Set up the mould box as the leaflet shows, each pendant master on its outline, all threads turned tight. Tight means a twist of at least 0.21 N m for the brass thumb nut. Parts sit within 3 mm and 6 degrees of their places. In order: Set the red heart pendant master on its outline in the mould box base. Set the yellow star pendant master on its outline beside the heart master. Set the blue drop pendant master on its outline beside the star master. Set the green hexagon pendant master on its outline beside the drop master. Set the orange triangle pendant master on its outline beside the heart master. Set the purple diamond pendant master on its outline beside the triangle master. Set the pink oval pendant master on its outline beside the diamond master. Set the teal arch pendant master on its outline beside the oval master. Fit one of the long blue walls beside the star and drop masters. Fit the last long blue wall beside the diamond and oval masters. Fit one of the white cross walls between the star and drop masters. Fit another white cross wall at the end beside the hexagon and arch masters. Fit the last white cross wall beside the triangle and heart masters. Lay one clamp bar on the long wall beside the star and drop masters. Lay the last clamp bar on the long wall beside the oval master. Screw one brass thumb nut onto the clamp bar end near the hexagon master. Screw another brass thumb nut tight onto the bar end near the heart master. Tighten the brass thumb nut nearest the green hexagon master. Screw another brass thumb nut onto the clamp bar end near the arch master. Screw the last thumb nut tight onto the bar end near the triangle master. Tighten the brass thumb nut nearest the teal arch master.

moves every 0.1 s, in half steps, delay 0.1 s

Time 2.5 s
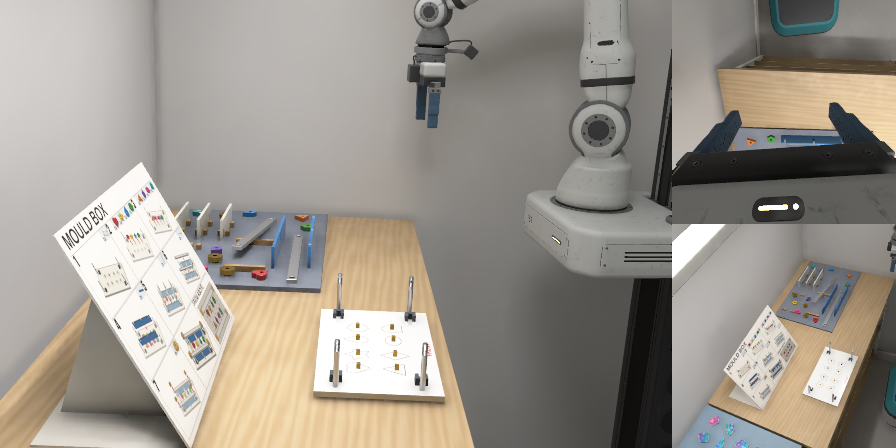C515 R552568704501600500510500400110e626461675

hold
B500500494
B500500480
B500500459
R500500503 B500500438
B500500424
B500500417
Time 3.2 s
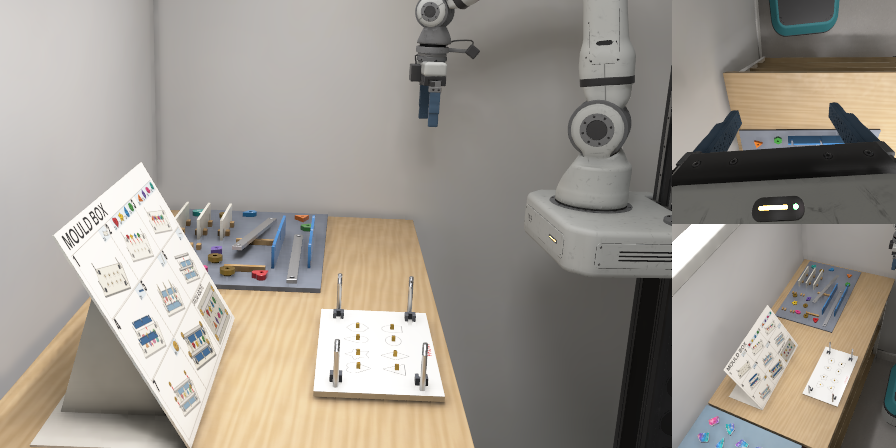C515 R554568711501600500502500400110e627461678

R502500501 B500499420
B500499431
R500500500 B501499451
B504499473
B512498491
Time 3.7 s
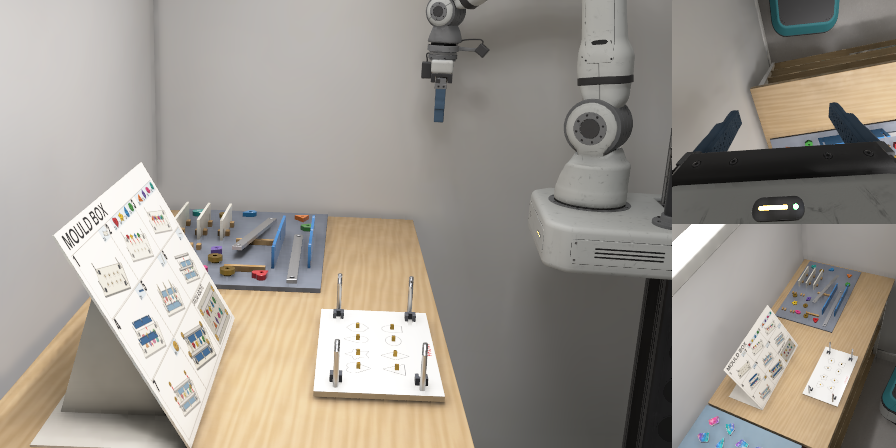C515 R562568726501600500486500401110e627461681

R497500498 B523499504
B534499516
B542500527
B546501538
R500500497 B547502543
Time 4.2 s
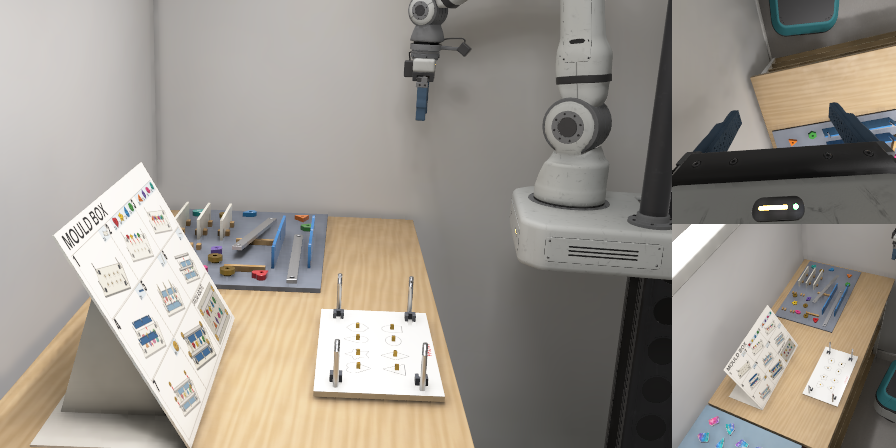C515 R547568728501600500486500401110e610461683

B545503543
B539503540
R502500501 B530504533
B519504521
hold
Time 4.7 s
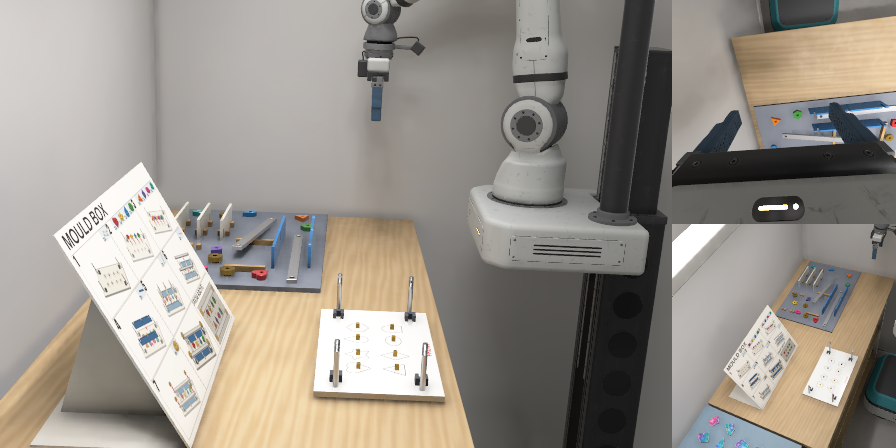C515 R524568721501600500496500400110e594461683

hold
R506498502
hold
hold
hold
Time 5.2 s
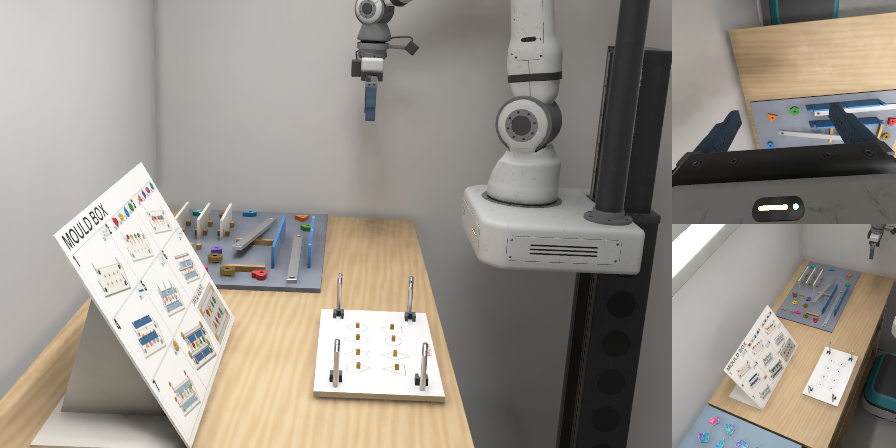C515 R522568721501600500497500400110e592461683

hold
hold
hold
R487500477500498500460 B500500500
R474500455500494500460
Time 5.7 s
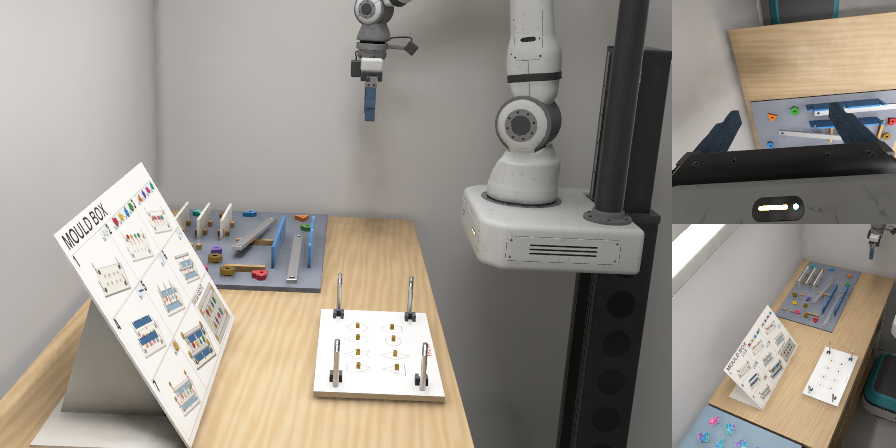C515 R522568721501600500497500400110e592461683

R458502433500486500460
R451502422500476500460
R445504410498462499460
R440508404497452500461
R440512401499446502500
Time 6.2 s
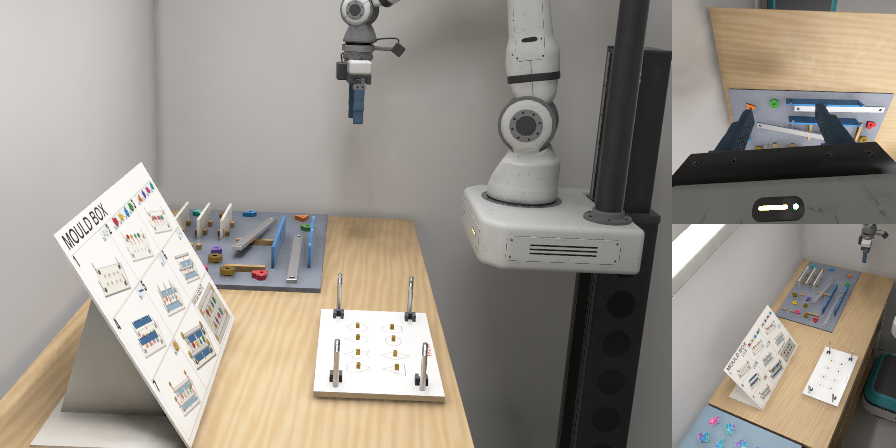C515 R511569702501600500517500402067e586462682

R439514403499442502500
R440514401500442500500
R439518403499442502500
R440524404499444502500
R442530405497444500500
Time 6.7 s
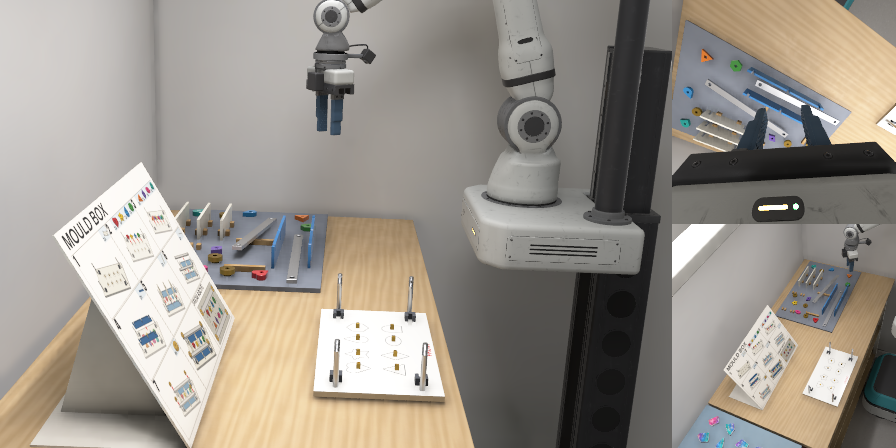C515 R496573678501600501561500421042e573464677

R442536405498444499500
R441540407499444502500
R443548411499446502500
R447554414499450502500
R449564418499456502500
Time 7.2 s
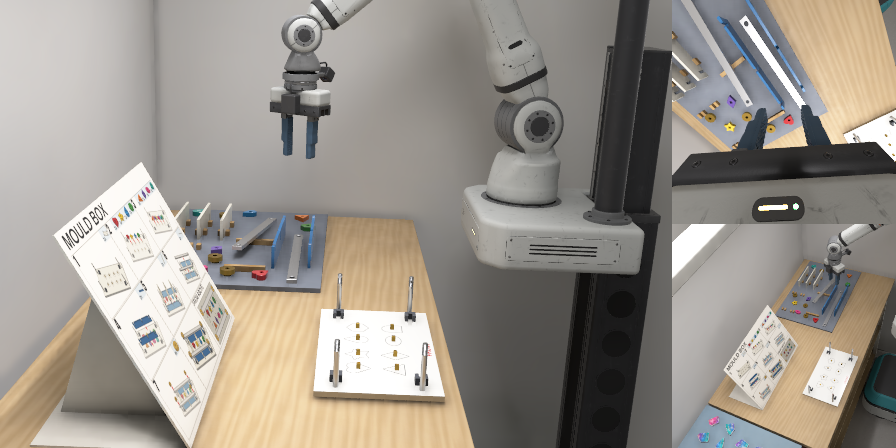C515 R484581657501600501589500454042e559470670

R452572425499464502500
R457582432499472502500
R462590441498482499500
R469600451500490500500
R475604463499494502500
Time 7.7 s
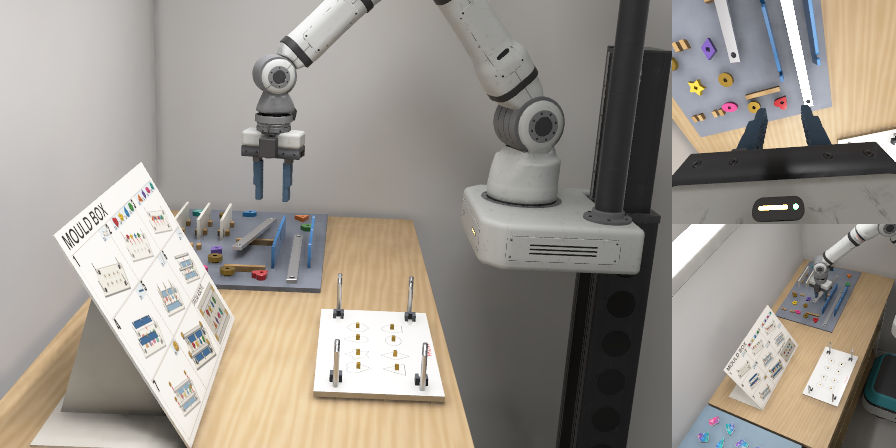C515 R473600638501600501598499481042e541482659

R484604475
R491598486
R495578494
R497554498
R500526500
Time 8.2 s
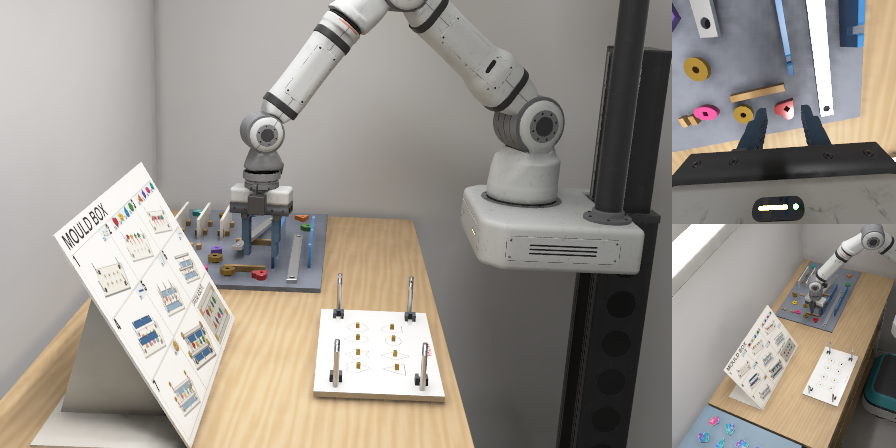C515 R469625632501600500599499484042e528497653

hold
hold
hold
hold
R501510498500498500500
R500522497500496500500
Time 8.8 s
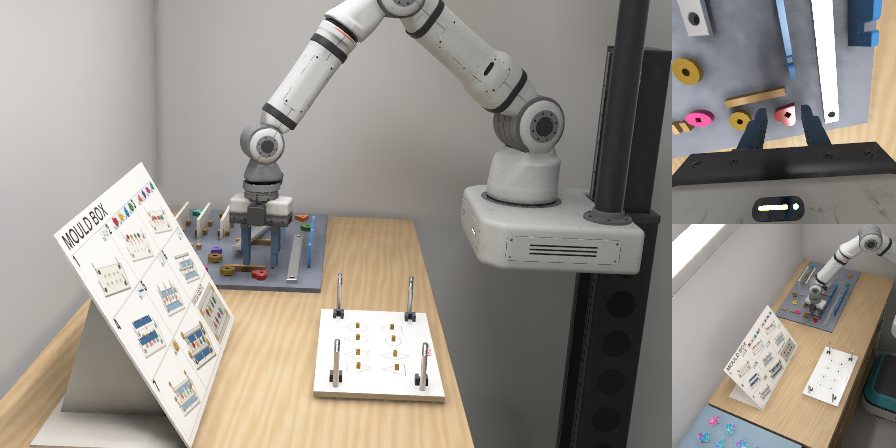C515 R469628632500600500599500484042e527499652

R500526497
R498520499
hold
hold
R500500500
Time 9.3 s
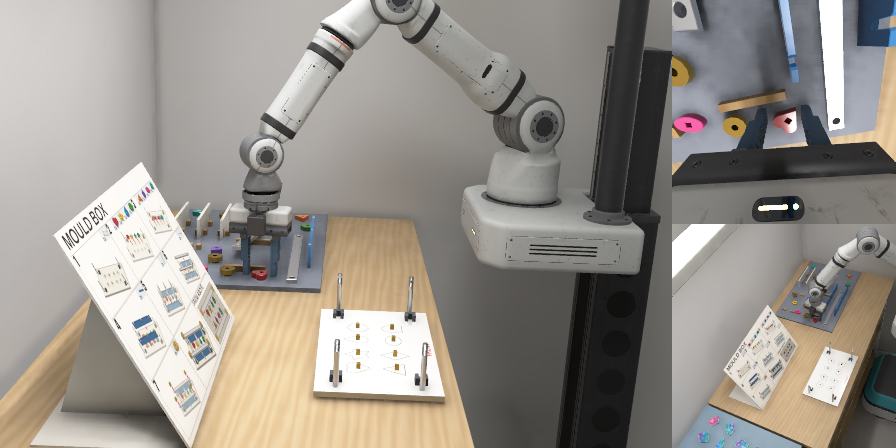C515 R469633632501600500599500485042e525502651

R500500500500500500460
R500500500500500500460
R500498500500500500460
hold
hold
hold
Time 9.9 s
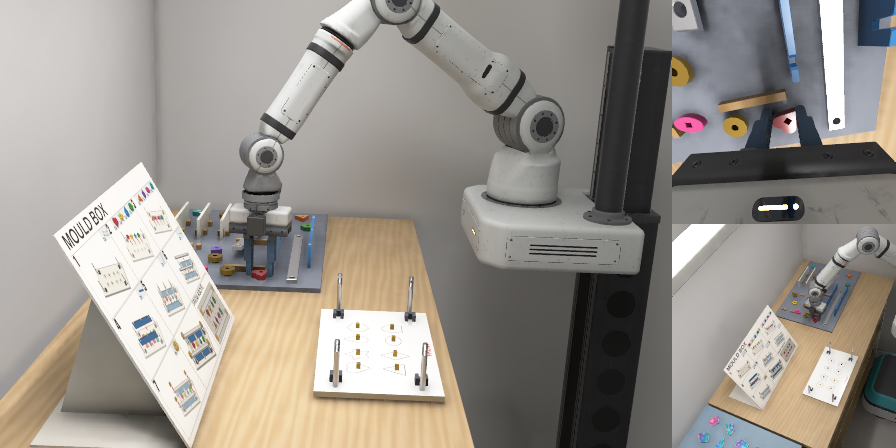C515 R469633632500600500599500485029e525502651

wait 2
R500486500
R502470497
R509450482
R519446462501502498500
R530458432501508498500
R539478409500514500500
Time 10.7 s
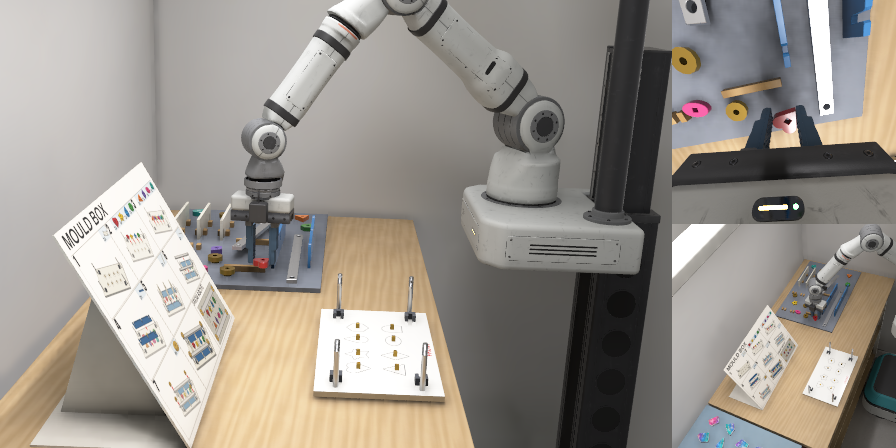C515 R471623627501600501599499485029e531496649

R546494397500520500500
R548498395500526500500
R546500394500528500500
R546500394500530500500
R548500395498530499500
